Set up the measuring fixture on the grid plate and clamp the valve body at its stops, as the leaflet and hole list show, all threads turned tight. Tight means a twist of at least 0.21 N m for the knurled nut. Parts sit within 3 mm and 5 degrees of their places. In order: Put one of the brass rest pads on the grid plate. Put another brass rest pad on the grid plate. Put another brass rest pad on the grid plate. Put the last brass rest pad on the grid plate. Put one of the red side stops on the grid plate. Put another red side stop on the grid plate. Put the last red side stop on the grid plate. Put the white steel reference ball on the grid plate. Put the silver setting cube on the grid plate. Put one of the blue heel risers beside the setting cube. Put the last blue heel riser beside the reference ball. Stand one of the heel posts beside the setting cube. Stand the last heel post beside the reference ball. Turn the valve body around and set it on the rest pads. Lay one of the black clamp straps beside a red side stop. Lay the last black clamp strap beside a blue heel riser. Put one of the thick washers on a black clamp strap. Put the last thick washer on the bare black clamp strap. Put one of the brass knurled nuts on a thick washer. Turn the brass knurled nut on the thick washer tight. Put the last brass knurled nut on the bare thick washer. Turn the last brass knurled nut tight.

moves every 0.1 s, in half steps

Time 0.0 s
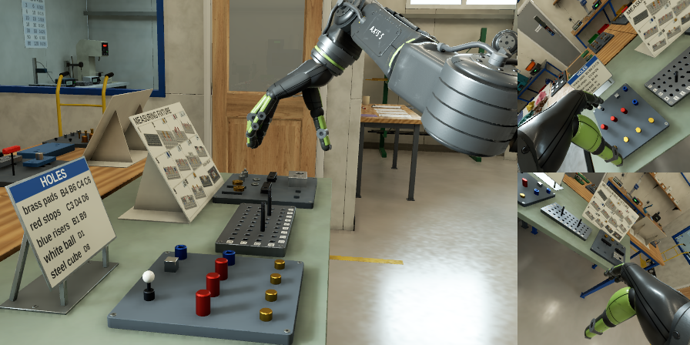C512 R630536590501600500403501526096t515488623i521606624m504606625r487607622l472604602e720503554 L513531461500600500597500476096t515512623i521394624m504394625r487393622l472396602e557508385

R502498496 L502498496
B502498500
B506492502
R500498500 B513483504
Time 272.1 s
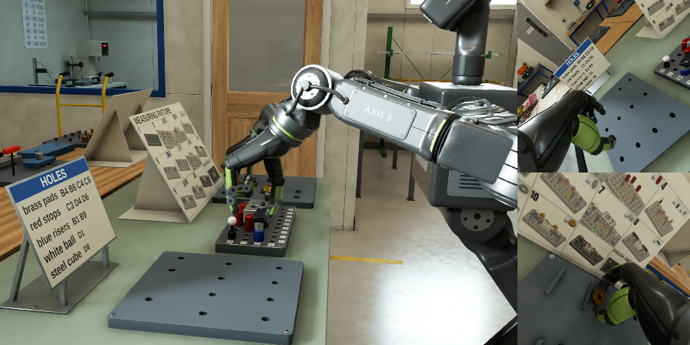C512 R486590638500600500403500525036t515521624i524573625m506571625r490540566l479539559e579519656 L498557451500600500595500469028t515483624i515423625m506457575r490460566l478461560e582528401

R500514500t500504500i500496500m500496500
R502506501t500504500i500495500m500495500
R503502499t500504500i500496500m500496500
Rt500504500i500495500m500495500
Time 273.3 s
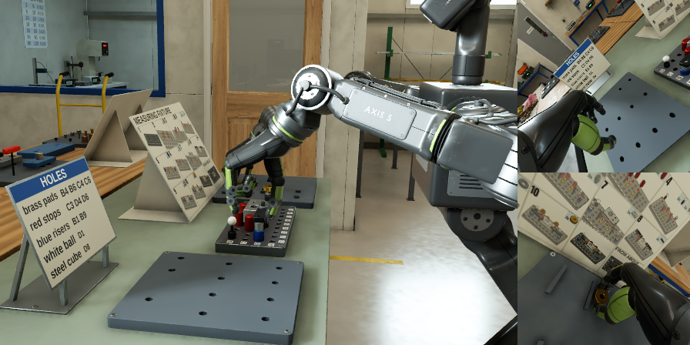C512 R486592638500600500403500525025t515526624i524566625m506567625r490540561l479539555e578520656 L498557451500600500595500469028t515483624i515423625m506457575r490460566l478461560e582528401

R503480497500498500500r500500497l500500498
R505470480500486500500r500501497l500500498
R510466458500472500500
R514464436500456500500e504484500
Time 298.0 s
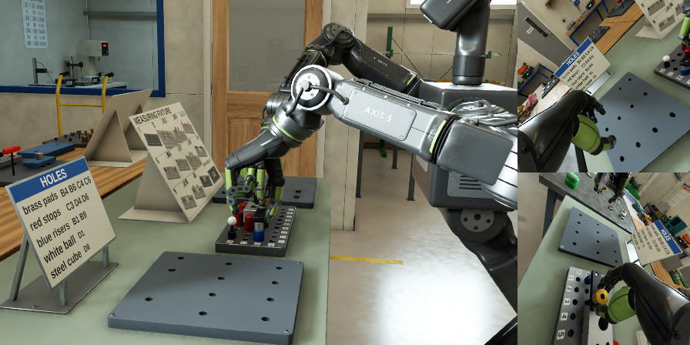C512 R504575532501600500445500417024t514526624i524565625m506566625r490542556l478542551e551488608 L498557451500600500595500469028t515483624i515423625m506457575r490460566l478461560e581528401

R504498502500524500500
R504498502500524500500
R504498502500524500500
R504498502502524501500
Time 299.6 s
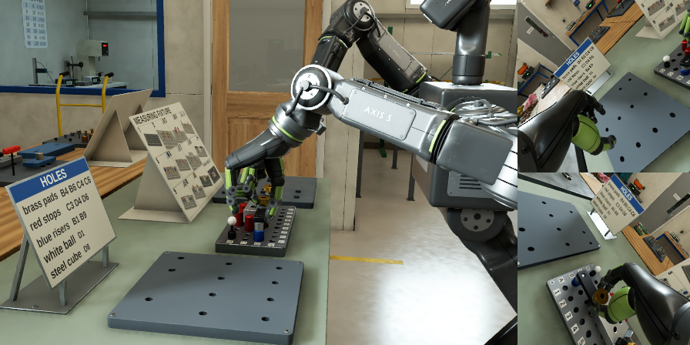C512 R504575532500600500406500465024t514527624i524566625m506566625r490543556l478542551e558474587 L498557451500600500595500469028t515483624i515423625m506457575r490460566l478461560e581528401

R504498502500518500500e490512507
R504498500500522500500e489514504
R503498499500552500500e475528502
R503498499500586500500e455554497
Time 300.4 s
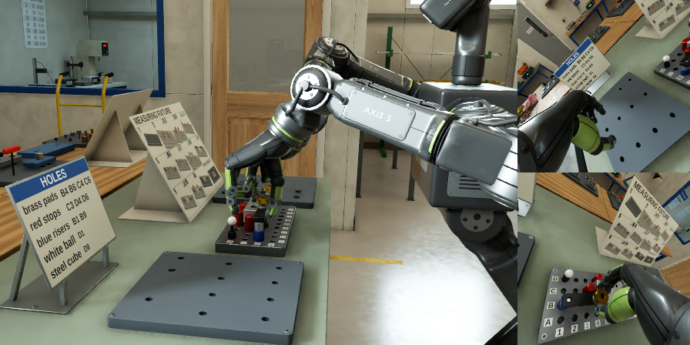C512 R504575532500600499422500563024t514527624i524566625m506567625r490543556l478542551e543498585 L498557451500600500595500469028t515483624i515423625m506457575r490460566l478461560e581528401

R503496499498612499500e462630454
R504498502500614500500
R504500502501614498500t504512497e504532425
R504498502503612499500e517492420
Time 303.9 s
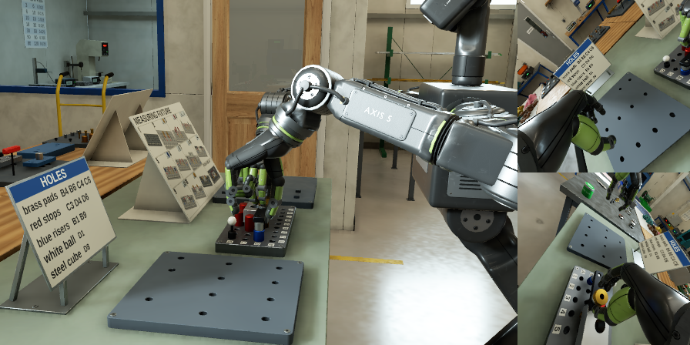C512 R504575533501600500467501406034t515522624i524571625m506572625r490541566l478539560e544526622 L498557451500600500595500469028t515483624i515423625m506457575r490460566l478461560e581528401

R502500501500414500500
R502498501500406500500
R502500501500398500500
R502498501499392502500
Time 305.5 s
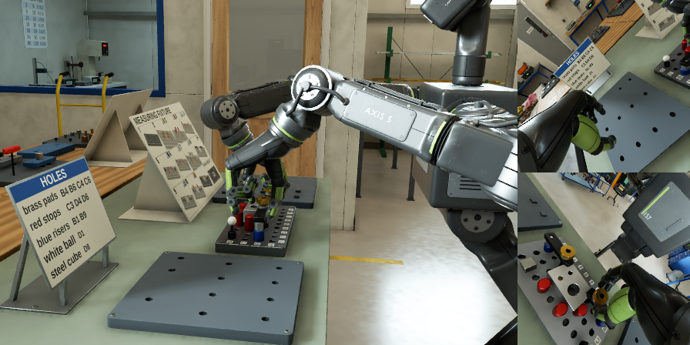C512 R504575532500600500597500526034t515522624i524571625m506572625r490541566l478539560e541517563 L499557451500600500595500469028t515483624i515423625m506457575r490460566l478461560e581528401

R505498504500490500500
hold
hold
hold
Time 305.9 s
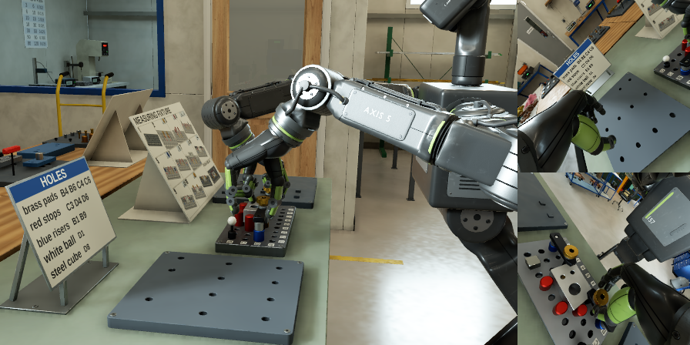C512 R504575533500600500595500530034t515522624i524571625m506572625r490541566l478539560e541517563 L498557451500600500595500469028t515483624i515423625m506457575r490460566l478461560e581528401

hold
Rt500505500i500495500m500496500
hold
R503498503500502500500i500494500m500496500
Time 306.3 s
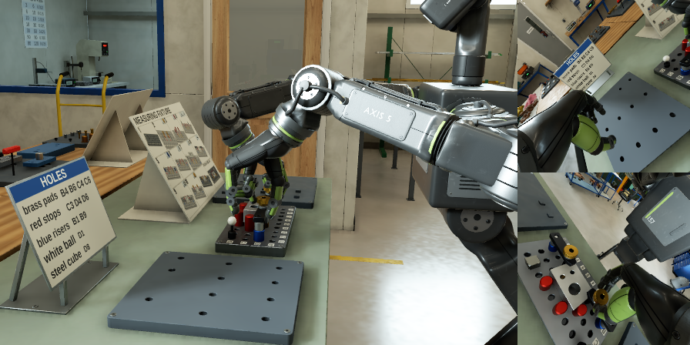C512 R504575533500600500595500530029t515524625i524567626m506569625r490541566l478539560e541517562 L498557451500600500595500469028t515483624i515423625m506457575r490460566l478461560e581528401

R504498502500504500500t500499500i500494500m500496500
R504498502500504500500i500499500m500496500
R504498502500508500500t500507499i499496499m500498500
R500498500500526500500t501521495i498490497m500493497r500500498l501500498
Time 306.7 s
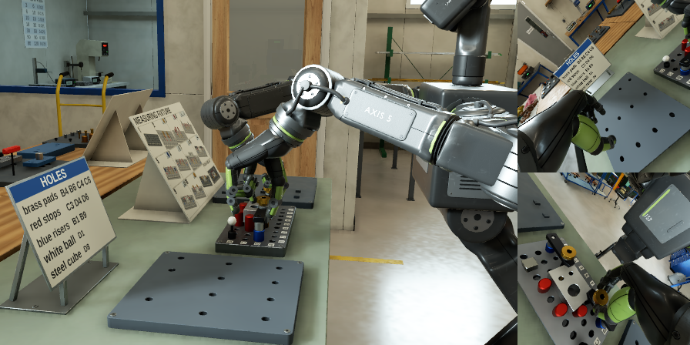C512 R504575533501600500597499524026t515525625i524565626m506567626r490541566l478539559e541518562 L499557451500600500595500469028t515483624i515423625m506457575r490460566l478461560e581528401

R500500500500548500500t503531489i497484494m500487494r500500497
R504500502500578500500i497483494m499486493l501500497e482500573
R504500502499600502500t504530488i497481493m499484493r500500497e477508622
R504498500499610502500t503529489i497483494m499486494r500500497l501500498e484528645
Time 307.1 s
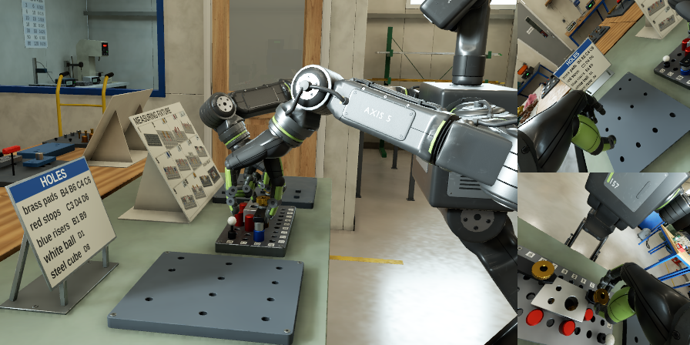C512 R504576533500600501593500463023t515528624i524565625m505566624r490541562l479539556e537519578 L498557451500600500595500469028t515483624i515423625m506457575r490460566l478461560e581528401

R503496499497614501500t503524492i498486495m500489496l500500498
R503496499497614501500t503528490i497484495m500487495r500500497l500500498
R503496499499614502500t503524492i497486495m500489496l500500498
R503496499497612501500t504528490i497484495m500488495r500501497l500501498e532464598
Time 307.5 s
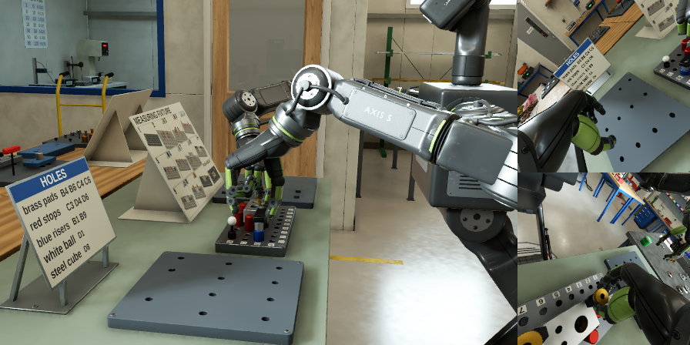C512 R504576533500600501535501406023t515527624i524565625m505566624r490540559l479540554e539519606 L498557451500600500595500469028t515483624i515423625m506457575r490460566l478461560e582528401

R503496499497608501500t503523493i497487496m500490497l500501498
R502496501497598501500t503526491i497485495m500489496r500501498l500501498e533422537
R502496501497586501500t504530488i497483494m500487494r500501499
R503498499497578501500t505533486i497482493m500485493l500501499e530390468
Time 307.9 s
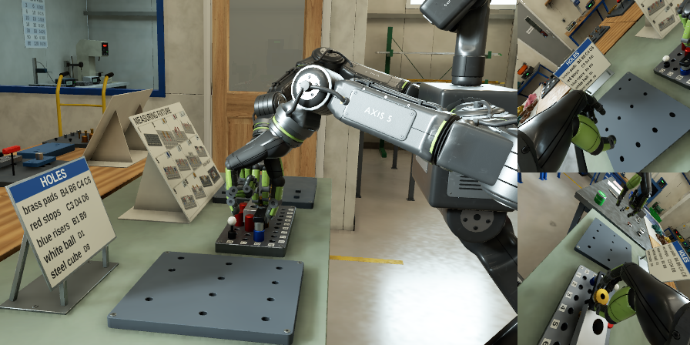C512 R504575532500600501466501406023t514527624i524564625m505566625r490542557l478541551e546503616 L499557451500600500595500469028t515483624i515423625m506457575r490460566l478461560e582528401

R502498501498558499500t505533487r499501499
R502496501498542499500t505530489i497484495m500487495r499501499
R502498501500534500500t506528490i497485495m500488495r500501499
R502498501500532500500t505523492i498488496m500490496
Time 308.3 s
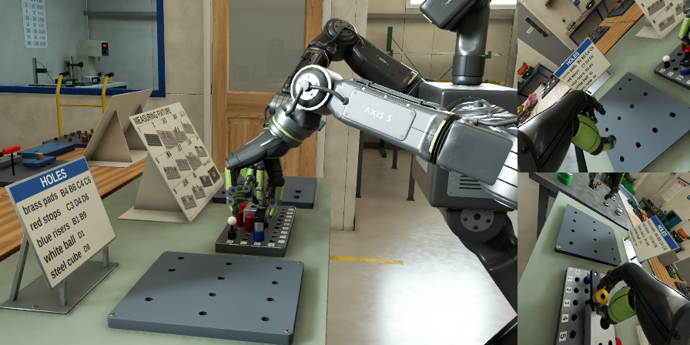C512 R504575532501600500439500421023t514527624i524564625m505566625r490543556l478542551e552485605 L498557451500600500595500469028t515483624i515423625m506457575r490460566l478461560e581528401

R504498502500532500500i498487496
R503498503500532500500
R503498503500532500500t506527491i497485495m500488495e535454404
R503498503502528501500t505526491e525474432
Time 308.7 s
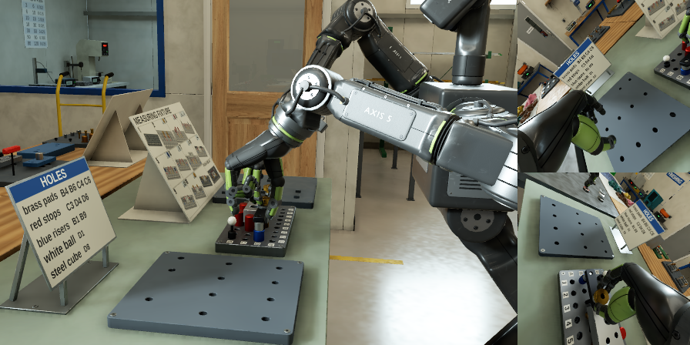C512 R504575532501600499424500435023t514527624i525564626m505566625r490543556l478542551e559473586 L498557451500600500595500469028t515483624i515423625m506457575r490460566l478461560e581528401

R503498503502522501500t505523492i497486495m501490496e511490466
R503498503500520500500t505526491i497485495m501488496
R503498503498518499500t505529489i497483494m500487495
R504498502500518500500e489510519
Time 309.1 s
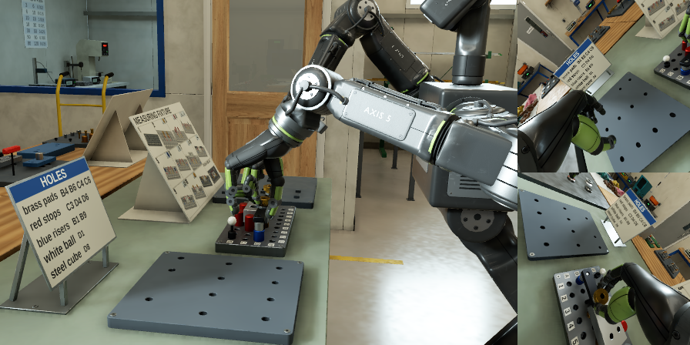C512 R504575532501600500415500448023t515527624i524565626m506566625r490543556l478542551e560472584 L498557451500600500595500469028t515483624i515423625m506457575r490460566l478461560e581528401

R504498502500518500500t504524492i497485495m500489496
R504498502499518502500e490510513
R504498502499516502500e491510511
R504498502500516500500e492510507
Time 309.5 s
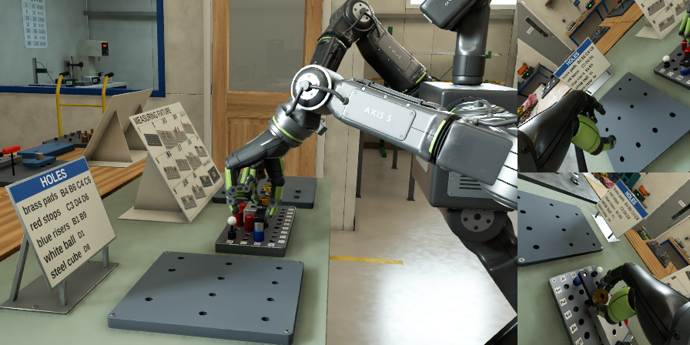C512 R504575532500600499409500459023t515527624i524565626m506566625r490543556l478542551e558474588 L498557451500600500595500469028t515483624i515423625m506457575r490460566l478461560e581528401

R504498502500518500500t504523493
R504498502500518500500e493508501
R504498502500516500500e489510504
R504498502500518500500t505527490i497484494m500487495e490510502
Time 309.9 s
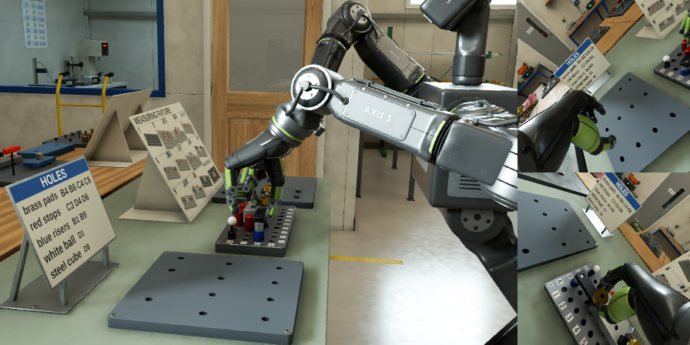C512 R504575532500600500404500471023t515527624i524565626m506566625r490543556l478542551e557476589 L498557451500600500595500469028t515483624i515423625m506457575r490460566l478461560e581528401

R504498500500544500500t505523492i498486495m500489495e479524502
R503498499500580500500m500490496e460550497
R503498497500602500500t505525491i498485495m499489495e444576488
R503498497500610500500t505528490i497484495m499487495e438596476
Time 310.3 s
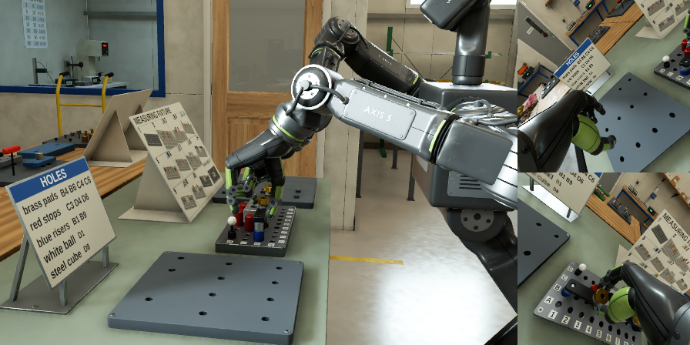C512 R504575532500600500402500521023t515527624i525565625m506566625r490543556l478542551e549485588 L498557451500600500595500469028t515483624i515423625m506457575r490460566l478461560e581528401

R503496497497612501500t506531488i496482494m500485494e440614468
R503496499499614502500t506532487i496481493m500485493e448628461
R503496499500614500500m500484493e461634451
R502496501500614500500
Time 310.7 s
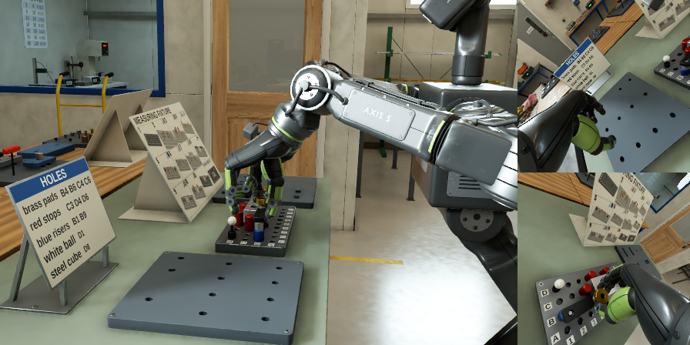C512 R504576532500600500460500591023t515528624i524565626m505566625r490543556l478542551e538511581 L498557451500600500595500469028t515483624i515423625m506457575r490460566l478461560e581528401

R504498502500614500500e501538426
R504498502500614500500e514498423
R504498502500598500500e517488433
R503498503500576500500e516492450
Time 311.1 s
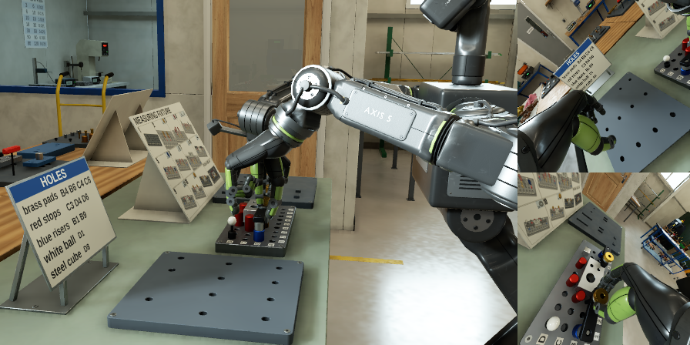C512 R504576532501600501535499594022t516528624i524565626m506565625r490543556l478542551e540514567 L498557451500600500595500469028t515483624i515423625m506457575r490460566l478461560e582528401

R503498503497550501500e508498468
R503498503499528502500
R504498502500512500500t502524492i498484495m500490496e505502485
Rt502522492i498485495m500491496
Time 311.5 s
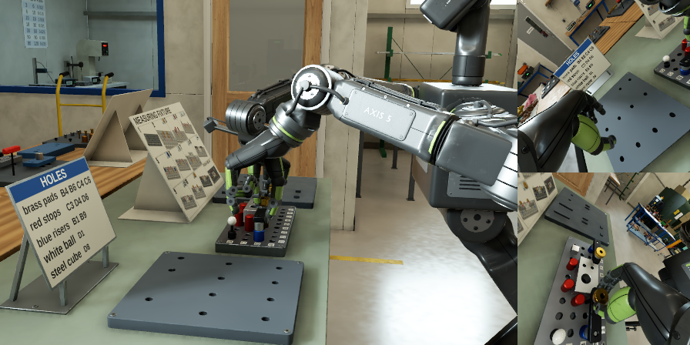C512 R504576532500600500552499585023t516527624i525565626m506566625r490543556l478542551e541514563 L498557451500600500595500469028t515483624i515423625m506457575r490460566l478461560e581528401

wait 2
Rt502522493i497486495
Rt501511497i499493498m500496498
R503496503500498500500t500499500i500501500m500501500
R503496503500496500500t500498500i500502500m500502500
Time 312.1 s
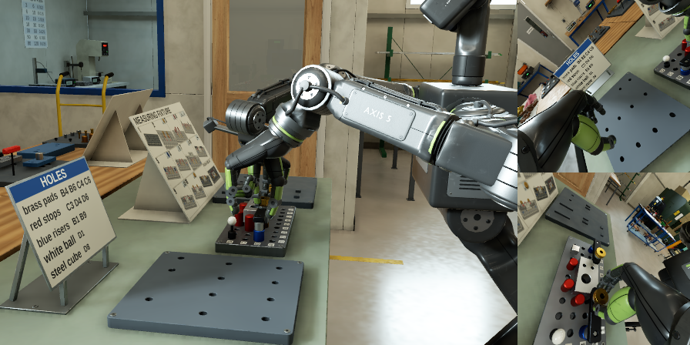C512 R504576532501600500551499586026t516525624i525566626m505567625r490543556l478542551e542514562 L498557451500600500595500469028t515483624i515423625m506457575r490460566l478461560e581528401

R503498503500492500500t500496500i500504500m500504500
R503498503500472500500t500496500i500506500m500506500r500498502l500499502e494506513
R504498502500448500500t499497500i499505500m501504500r500499504l500499503e489512528
R504498502498420499500i499502500m501501501r500497505l501497504e485514546
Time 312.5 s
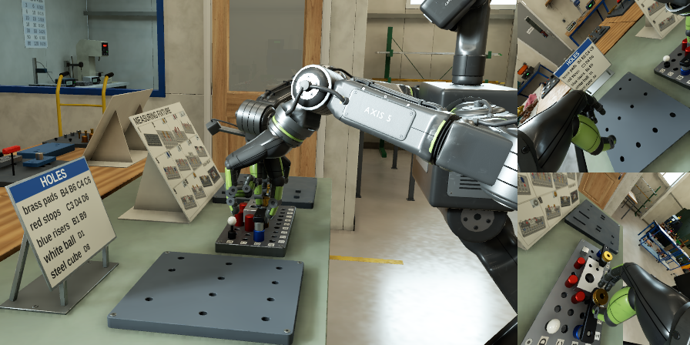C512 R504576532501600500525499597036t516521624i524572626m506572625r490541559l478540553e540514566 L498557451500600500595500469028t515483624i515423625m506457575r490460566l478461560e581528401

R502498501499398502500t499500501r500499506l501499505e486510560
R502496501499390502500t500501500e489504567
R502496501500390500500t500501500r500501503l500500503e492498569
R504498502500388500500r500500502e495506579
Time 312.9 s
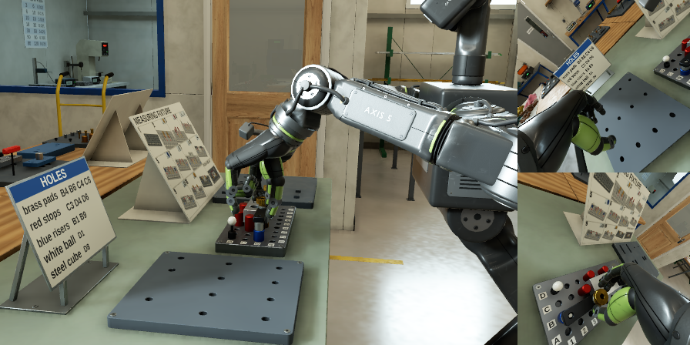C512 R503575532501600500455500589034t515522624i524572626m506571626r490540564l479539558e538515581 L498557451500600500595500469028t515483624i515423625m506457575r490460566l478461560e581528401

R504498502500388500500r500500502l500500502
R504498502500388500500
R502496501500388500500
R504498502500388500500e520500595
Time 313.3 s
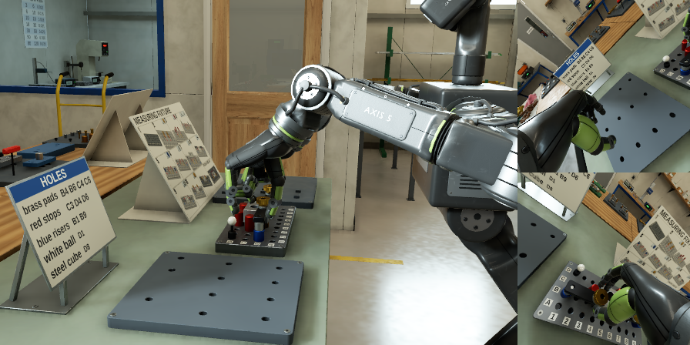C512 R504575532501600500401501516034t515522624i524572626m506571626r490540566l478539560e539515601 L498557451500600500595500469028t515483624i515423625m506457575r490460566l478461560e581528401

R504498502500390500500
R503498503498396499500e526514582
R501500503498402499500
R501498503497412501500
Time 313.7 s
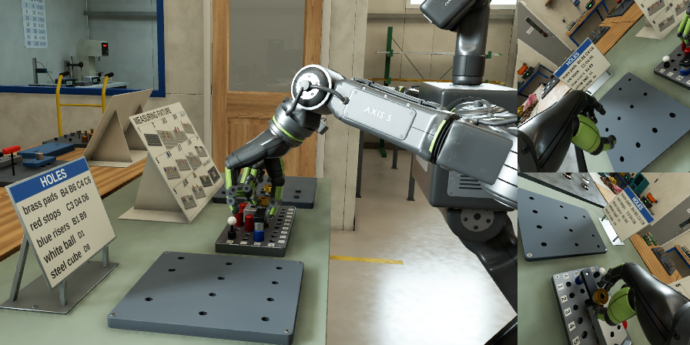C512 R504576532500600501413501450034t515522624i524572626m506571626r490540566l478539560e544517618 L498557451500600500595500469028t515483624i515423625m506457575r490460566l478461560e581528401

R501498503498420499500
R501498503498424499500
R499498502498424499500
R499498502500424500500e491528487
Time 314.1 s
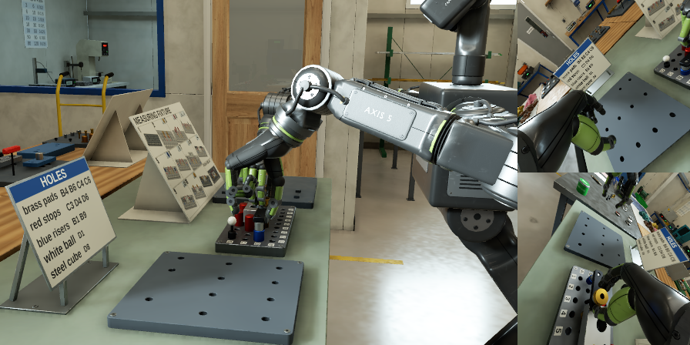C512 R504576533501600500462501408034t515522624i524572626m506571626r490540566l478539560e545523623 L498557451500600500595500469028t515483624i515423625m506457575r490460566l478461560e582528401

R502498501500422500500
R502498501500414500500
R502500501500404500500e474536437 Le500502500
R502500501500396500500
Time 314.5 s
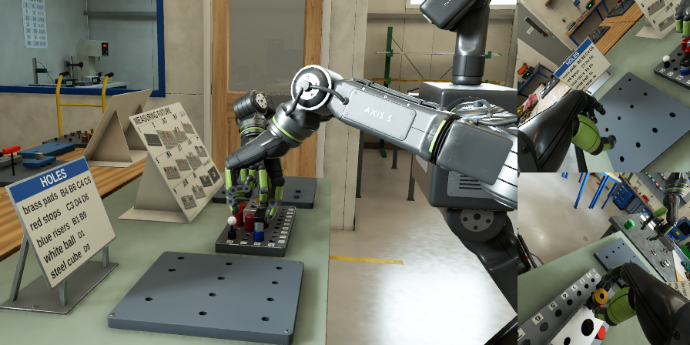C512 R503576533501600500527500404034t515522624i524572626m506571626r490540566l478539560e541530614 L498557451500600500595500469028t515483624i515423625m506457575r490460566l478461560e582528401

R502498501499390502500
R502498501500388500500e474494376
R504498502502386501500e482472366
R504498502502400501500
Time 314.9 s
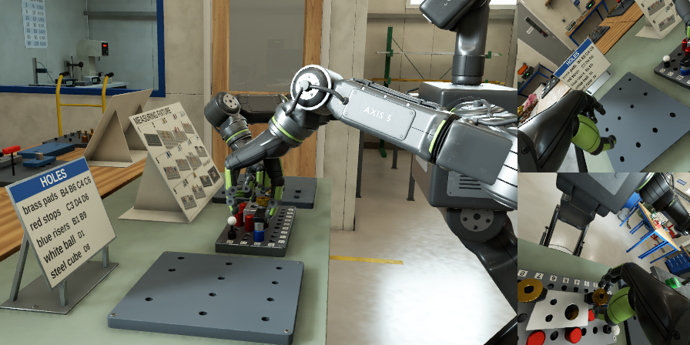C512 R504576532501600499589499454034t515522624i524572626m506571626r490540566l478539560e536530590 L498557451500600500595500469028t515483624i515423625m506457575r490460566l478461560e582528401

R503496503502428501500
R502498505504446502500
R502498505503452503500e510474436
R505500504502452501500e513462438
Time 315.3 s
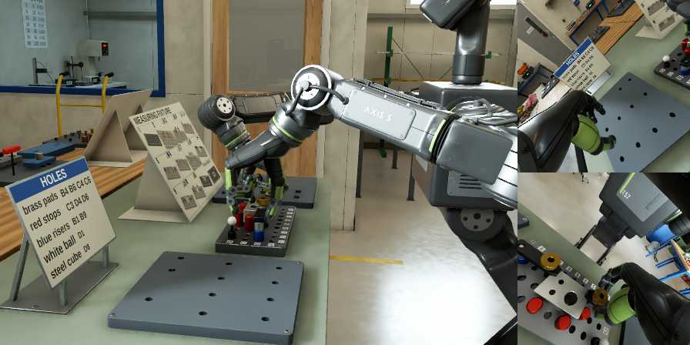C512 R504576532501600499600499494034t515522624i524572626m506571626r490540566l478539560e537526574 L498557451500600500595500469028t515483624i515423625m506457575r490460566l478461560e582527401

R503498503502454501500e519456434
R504498502501456503500e518460438
R503498503501460503500
R506498507500470500500e510490474
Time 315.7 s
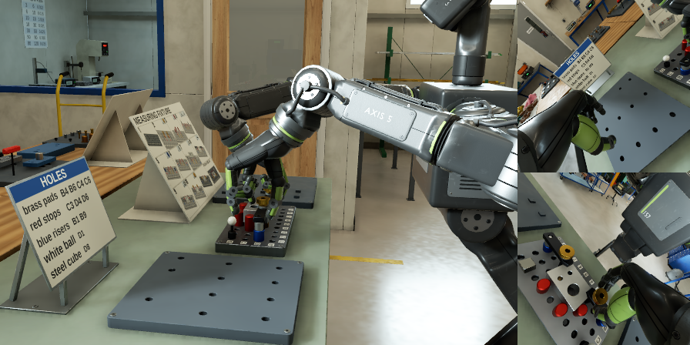C512 R504576532500600500597500525034t515522624i524572626m506571626r490540566l478539560e540518563 L499557451500600500595500469028t515483624i515423625m506457575r490460566l478461560e581528401

R506500507500482500500e505494485
Re503500495
hold
hold
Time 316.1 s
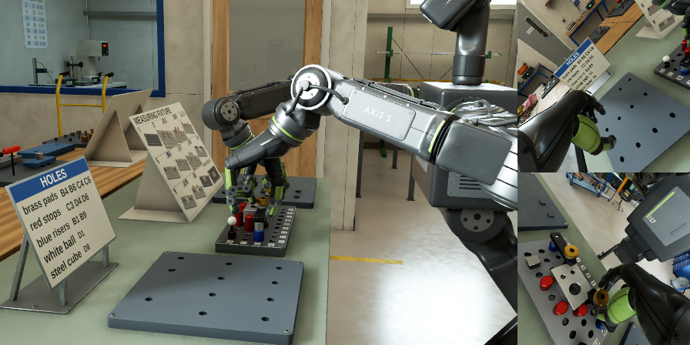C512 R504576533500600500595500530034t515522624i524572626m506571626r490540566l478539560e541517562 L498557451500600500595500469028t515483624i515423625m506457575r490460566l478461560e581528401

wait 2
R504496502t500502500i500497500m500497500
Rt500504500i500494500m500494500
R504498502500502500500t500504500i500494500
R504498502500504500500t500501500i500494500m500494500
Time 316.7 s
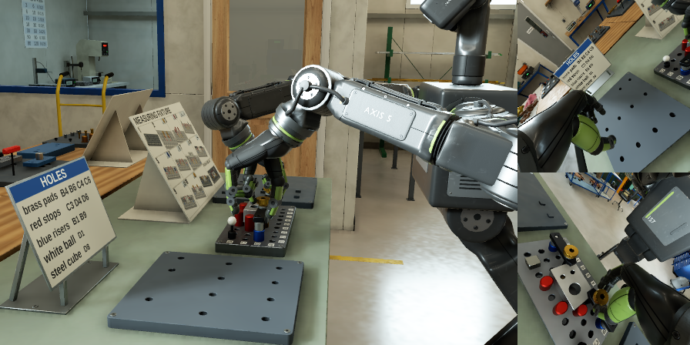C512 R504576533500600500596500529027t515524624i524567626m506567626r490540566l478539560e541517562 L498557451500600500595500469028t515483624i515423625m506457575r490460566l478461560e581528401

R504498502500504500500t500499500i500494500m500499500
R502498501499508502500t501512497i499493498m500494497r500500499l501500499
R500498500500526500500t502526492i498488495m499488494r500500497l501500497
R500498500500548500500t504535486i497483493m499483492
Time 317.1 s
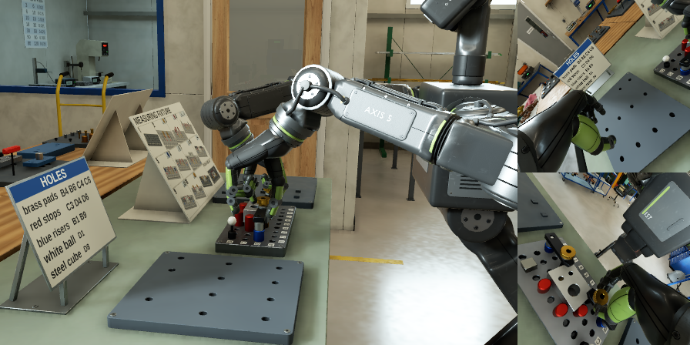C512 R504576532500600500598500520024t515526624i525565626m506566625r490540564l479539558e541518563 L499557451500600500595500469028t515483624i515423625m506457575r490460566l478461560e581528401

R502498501500576500500t503533487r500500497l501500497e484502572
R504498502497598501500i496481493m499482492r500500497l500500498e478504620
R504498502497606501500l500500498e484516636
R503496499497608501500t503532487r500500497l500500498e498524638
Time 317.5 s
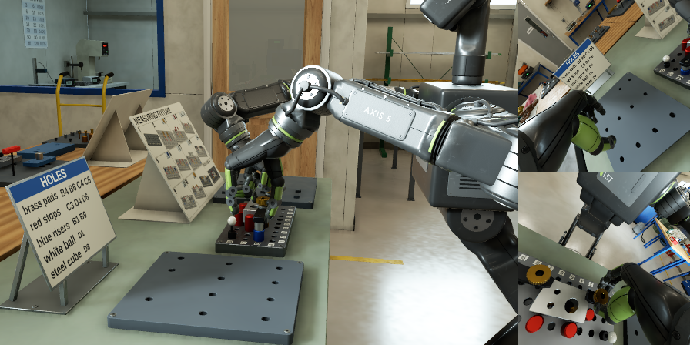C512 R504576533500600500590500456022t515527624i524565625m505565625r490540561l479539555e537519585 L498557451500600500595500469028t515483624i515423625m506457575r490460566l478461560e581528401

R503496499497610501500
R503496499497608501500m500484493r500501497l500501498
R501496498500608500500
R502496501498608499500e534444575
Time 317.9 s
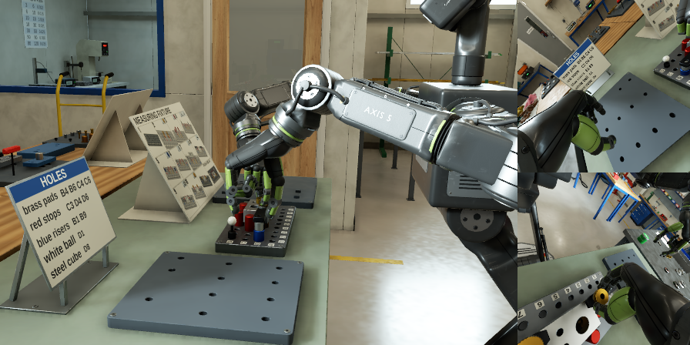C512 R504576532500600501540501408022t516527624i523565625m505564625r491541558l479540553e540518610 L498557451500600500595500469028t515483624i515423625m506457575r490460566l478461560e582528401

R502496501497600501500r499501499l500501498
R502496501497592501500
R503496499497586501500e532386473
R503498499498580499500t502533487r500501499
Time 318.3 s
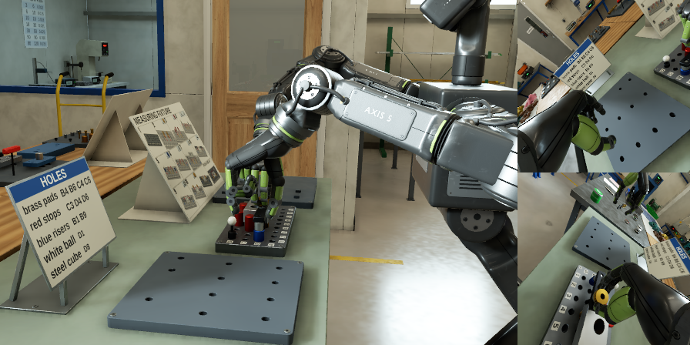C512 R504576532500600500462500407023t515527624i523565625m505565625r490542557l478541551e548498614 L498557451500600500595500469028t515483624i515423625m506457575r490460566l478461560e582528401

R503498497500576500500e553350361
R504498502500560500500
R501498503499538502500
R500498504500524500500e525468430
